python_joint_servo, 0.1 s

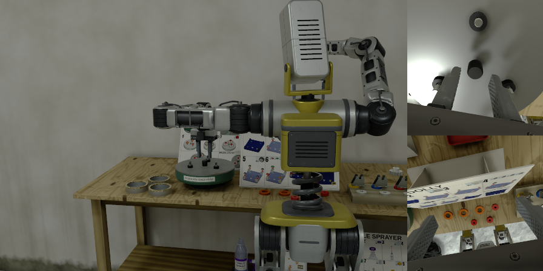R joints 137 5 -125 65 -37 90 -136, 478 -42 382, 1 0 -100, 0 -100 0, 110. L joints 84 78 -87 103 88 -88 12, 399 410 135, -1 0 -100, -21 -98 0, 40. Torso joints 450. Base. Camera -1278 116 594, 96 17 -21, 17 -99 -3
right.servo_j([2.389, 0.095, -2.182, 1.131, -0.647, 1.571, -2.371])
right.gripper.move(0.110)
left.servo_j([1.471, 1.367, -1.520, 1.790, 1.540, -1.536, 0.207])
left.gripper.move(0.040)
torso.move(0.450)
base.move(0.000, 0.000, 0.000)

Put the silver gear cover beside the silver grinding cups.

left.servo_j([1.442, 1.360, -1.531, 1.784, 1.525, -1.497, 0.209])
